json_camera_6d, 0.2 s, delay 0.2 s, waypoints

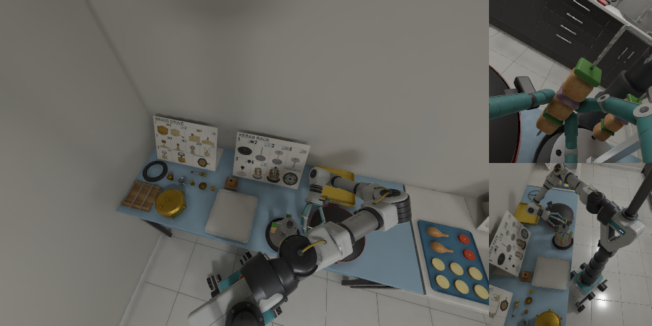R 302 340 947, -26 95 -16, -96 -24 14, 19, tips 0 -26 199, 6 7 197, -10 7 197. Base. Camera 1130, -1 -53 -85
{"arm": {"position": [0.302, 0.340, 0.947], "rotation": [-0.100, -0.186, -0.977, -0.961, -0.236, 0.143], "gripper": 0.019, "thumb": [0.000, -0.026, 0.199], "index": [0.006, 0.007, 0.197], "middle": [-0.010, 0.007, 0.197]}, "base": [0.000, 0.000, 0.000]}

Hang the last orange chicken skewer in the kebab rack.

{"arm": {"position": [0.279, 0.347, 0.955], "rotation": [-0.100, -0.195, -0.976, -0.960, -0.239, 0.146], "gripper": 0.005, "thumb": [0.000, -0.005, 0.193], "index": [0.006, -0.008, 0.194], "middle": [-0.011, -0.006, 0.196]}, "base": [0.000, 0.000, 0.000]}
